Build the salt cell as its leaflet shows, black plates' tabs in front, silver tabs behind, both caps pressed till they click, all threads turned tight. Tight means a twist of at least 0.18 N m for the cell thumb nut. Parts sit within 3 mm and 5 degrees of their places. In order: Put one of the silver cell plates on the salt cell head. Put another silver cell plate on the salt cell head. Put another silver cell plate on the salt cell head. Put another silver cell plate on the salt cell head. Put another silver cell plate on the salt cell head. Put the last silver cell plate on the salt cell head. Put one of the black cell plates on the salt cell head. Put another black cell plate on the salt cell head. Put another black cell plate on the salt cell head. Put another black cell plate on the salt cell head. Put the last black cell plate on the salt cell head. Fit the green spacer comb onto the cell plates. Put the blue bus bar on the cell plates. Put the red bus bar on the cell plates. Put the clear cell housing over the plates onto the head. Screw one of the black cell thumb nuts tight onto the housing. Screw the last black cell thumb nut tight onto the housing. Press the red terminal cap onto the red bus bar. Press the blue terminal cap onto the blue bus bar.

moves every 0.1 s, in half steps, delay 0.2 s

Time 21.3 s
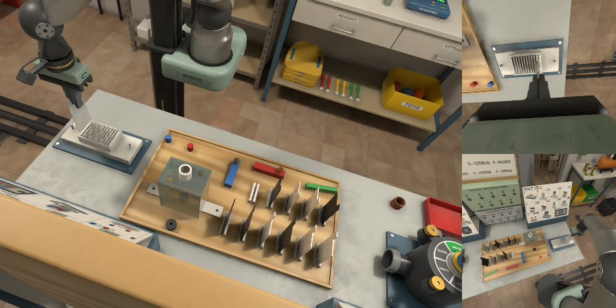C554 R412650386503600499405503530001e477546429

R500510502
R500510502502500500500
R500510500
R500508500
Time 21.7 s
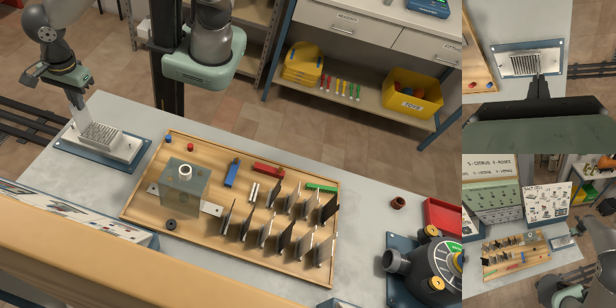C554 R413652386503600499405503530001e477547429

R500508500
R500510500
R500510500
R500510500
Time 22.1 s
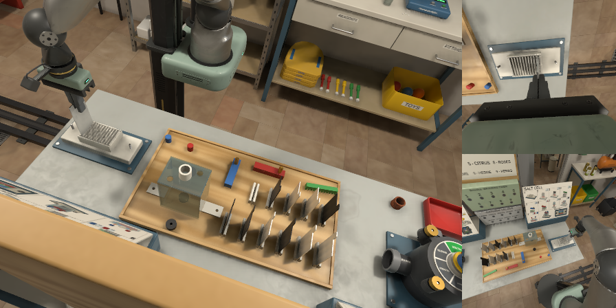C554 R413655386503600500405502530001e476548428

R500510500
R500510500
R500508500
R500508500
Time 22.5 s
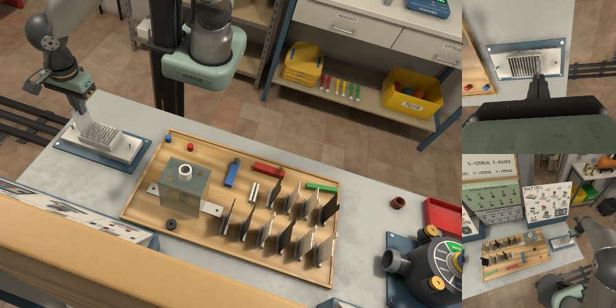C554 R413657386503600500405502530001e476549427

hold
R500502500
hold
hold
